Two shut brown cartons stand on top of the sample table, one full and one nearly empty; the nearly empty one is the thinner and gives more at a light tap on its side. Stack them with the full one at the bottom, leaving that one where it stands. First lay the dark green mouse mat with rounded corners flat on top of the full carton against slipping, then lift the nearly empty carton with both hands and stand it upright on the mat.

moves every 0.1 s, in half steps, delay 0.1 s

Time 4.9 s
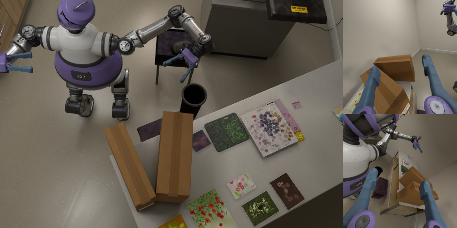C566 R371785427594525524532465412100e291844433 L526787422428517433432503573100e536809527

hold
Le507514496
Le518534491
Le523544484
Le522548482
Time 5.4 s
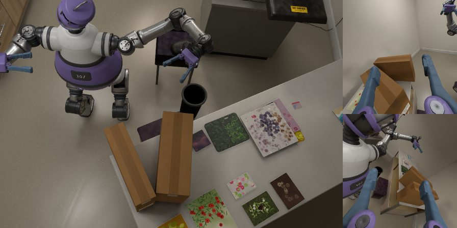C566 R371785427594525524532465412100e291844433 L526787422428517433432503573100e539815525

Le521546479
Le518540478
L504504498502498499460e513534482
L512514496503494501460
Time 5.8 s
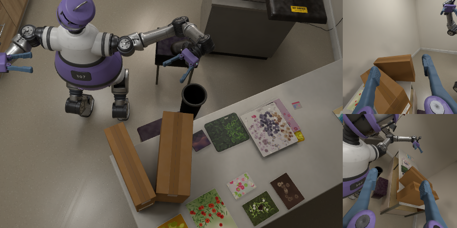C566 R371785427594525524532465412100e291844433 L526787422428517432432503573100e542823521

L526528494505490502460
L542544490509484500460
L555558484513476500460
L564568481516472501460
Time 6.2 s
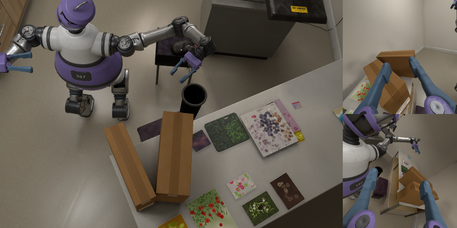C566 R371785427594525524532465412100e291844433 L533794420435521426425499566031e542825523

L568574479518470500480
L571576480518470500500
L571574480516470501500
L572574482516468501500
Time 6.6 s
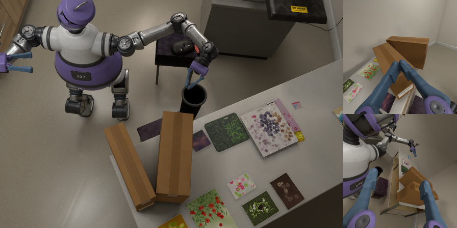C566 R371785427594525524532465412100e291844433 L551813415455531416411490544000e540822528

L570576483518468500500
L571574485517470498500
L572576487517470498500
L570576488515468499500
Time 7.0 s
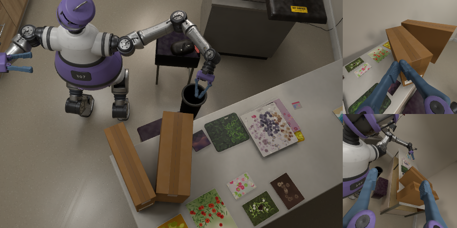C566 R371785427594525524532465412100e291844433 L566830412475543413403486520000e539819528

L570576488515468499500
L571576489515470499500
L571576489516470501500
L569576490516468501500
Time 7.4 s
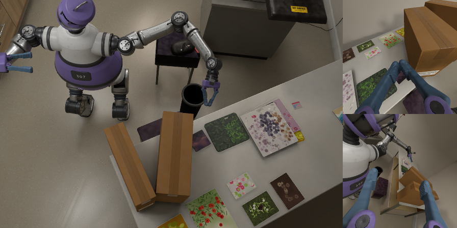C566 R371785427594525524532465412100e291844433 L582847409495553415401485496000e540817523

L569576490515468499500
L570576492515470499500
L570578492515470499500
L569578495514468497500
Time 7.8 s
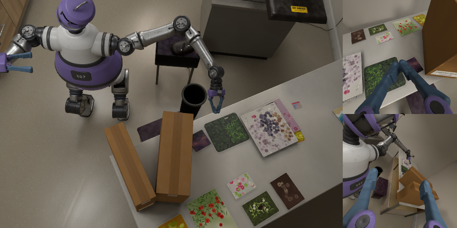C566 R371785427594525524532465412100e291844433 L598864407514562423405487471000e543815513

L570576496514468497500
L570576496515468499500
L567576496515470499500
L567576496514470497500
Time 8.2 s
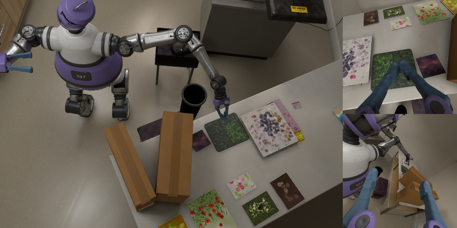C566 R371785427594525523532465412100e291844433 L613881407532570436415492449000e546817499

L564576495514470497500
L559574493513474498500
L547572490511480499500
L535570489506486499500
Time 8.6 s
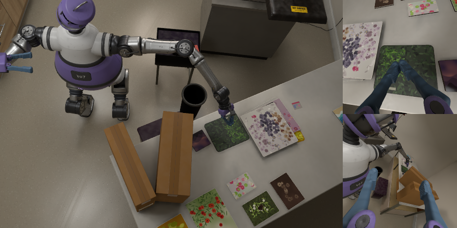C566 R371785427594525523532465412100e291844433 L626898405543576451425499433000e548832486

L526564489502492499500
L516556487500496500500
L506544486
L503530487
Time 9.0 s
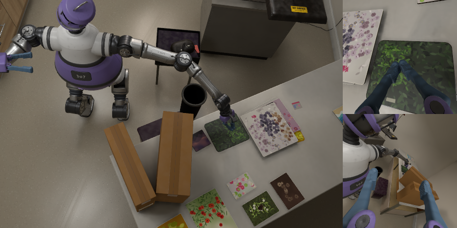C566 R371785427594525524532465412100e291844433 L630910403544576453428499431000e546853481

L501518493
L501508497
hold
hold
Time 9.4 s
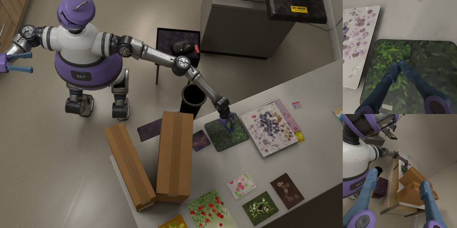C566 R371785427594525524532465412100e291844433 L630913402545576453428500431000e545856478

hold
L500504500
L500508500
L500510500
L500510500
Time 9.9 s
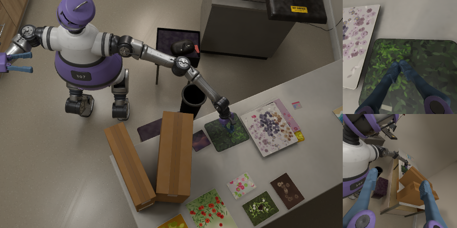C566 R371785427594525524532465412100e291844433 L630914402545576453428500431000e545857478

L500510500
L500510500
L500510500
L500512500
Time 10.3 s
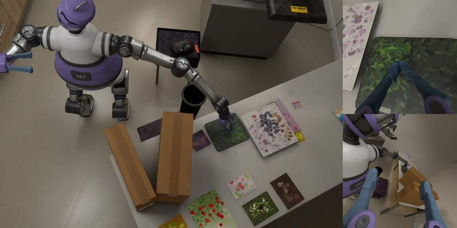C566 R371785427594525524532465412100e291844433 L630916402545576453428499430000e544858477

L500512500
L500500500
hold
hold
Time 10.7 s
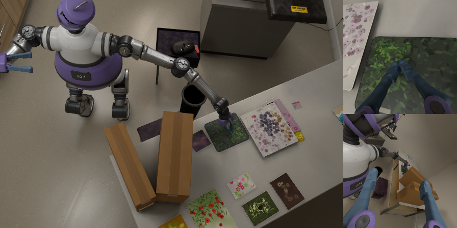C566 R371785427594525524532465412100e291844433 L630916402545576453428500430000e544858477

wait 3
L500504500
L499508503
L494510514
L487512529502500499500
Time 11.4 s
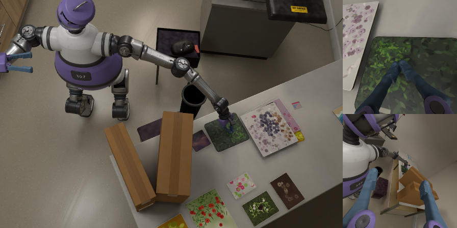C566 R371785427594525524532465412100e291844433 L630916402545575452428499430000e545857479

L483512538
L479512539
L474514538502502504500e507402501
Re502500499 L471514541e499408489
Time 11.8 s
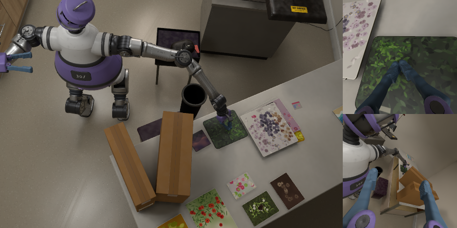C566 R371785427594525524532465412100e291844433 L627916408546575452428500430000e548846486

L475514553
L478514558504498503500
L477514556
L474514555
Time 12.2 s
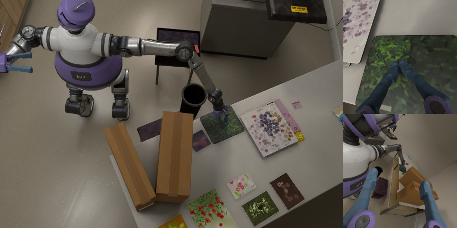C566 R371785427594525524532465412100e292844433 L622916417546575452428500431000e547829486

L475514553
L479514544
L486514530
L491514518504500503500
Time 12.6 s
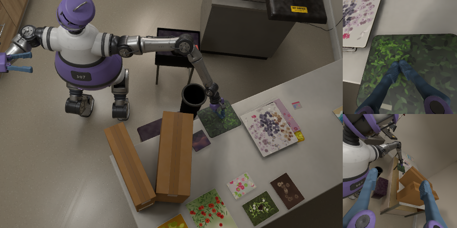C566 R371785427594525524532465412100e292844433 L618916428546575452428500430000e547822493

hold
hold
hold
L496508504499496503500
